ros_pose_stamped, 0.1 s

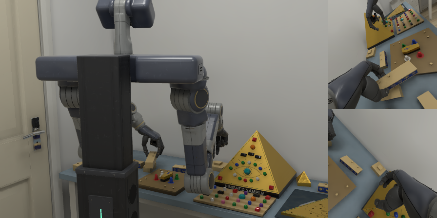R 442 -227 931, 0 0 -100, 100 0 0, 40, tips 15 19 125, 23 74 125, 7 74 125, -10 40 66, -21 39 60. L 510 78 883, 1 0 -100, -19 98 0, 30, tips 15 -25 124, 24 -70 126, 7 -70 125, -10 -43 56, -22 -42 51. Base. Camera -1164 -520 1423, 94 30 -18, 30 -95 -2
right_pose: {position: {x: 0.4415, y: -0.2270, z: 0.9310}, orientation: {x: -0.707, y: -0.707, z: -0.001, w: 0.001}}
right_gripper: {position: 0.0400}
right_thumb: {thumb_x: 0.0153, thumb_y: 0.0191, thumb_z: 0.1248}
right_index: {index_x: 0.0235, index_y: 0.0741, index_z: 0.1251}
right_middle: {middle_x: 0.0068, middle_y: 0.0741, middle_z: 0.1255}
right_ring: {ring_x: -0.0098, ring_y: 0.0402, ring_z: 0.0659}
right_little: {little_x: -0.0210, little_y: 0.0389, little_z: 0.0595}
left_pose: {position: {x: 0.5102, y: 0.0779, z: 0.8834}, orientation: {x: -0.094, y: 0.996, z: 0.000, w: 0.003}}
left_gripper: {position: 0.0296}
left_thumb: {thumb_x: 0.0150, thumb_y: -0.0251, thumb_z: 0.1245}
left_index: {index_x: 0.0239, index_y: -0.0696, index_z: 0.1256}
left_middle: {middle_x: 0.0068, middle_y: -0.0698, middle_z: 0.1251}
left_ring: {ring_x: -0.0100, ring_y: -0.0431, ring_z: 0.0558}
left_little: {little_x: -0.0218, little_y: -0.0417, little_z: 0.0506}
base: {forward: 0.0000, left: 0.0000, turn_left: 0.000}

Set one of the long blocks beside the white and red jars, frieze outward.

right_pose: {position: {x: 0.4417, y: -0.2270, z: 0.9309}, orientation: {x: -0.707, y: -0.707, z: -0.002, w: 0.002}}
right_gripper: {position: 0.0399}
right_thumb: {thumb_x: 0.0151, thumb_y: 0.0188, thumb_z: 0.1248}
right_index: {index_x: 0.0235, index_y: 0.0742, index_z: 0.1251}
right_middle: {middle_x: 0.0069, middle_y: 0.0740, middle_z: 0.1255}
right_little: {little_x: -0.0216, little_y: 0.0390, little_z: 0.0590}
left_pose: {position: {x: 0.4712, y: 0.0466, z: 0.8808}, orientation: {x: 0.045, y: 0.999, z: 0.000, w: -0.002}}
left_gripper: {position: 0.0144}
left_thumb: {thumb_x: 0.0178, thumb_y: -0.0495, thumb_z: 0.1173}
left_index: {index_x: 0.0221, index_y: -0.0576, index_z: 0.1225}
left_middle: {middle_x: 0.0062, middle_y: -0.0580, middle_z: 0.1212}
left_ring: {ring_x: -0.0101, ring_y: -0.0434, ring_z: 0.0557}
left_little: {little_x: -0.0213, little_y: -0.0413, little_z: 0.0512}
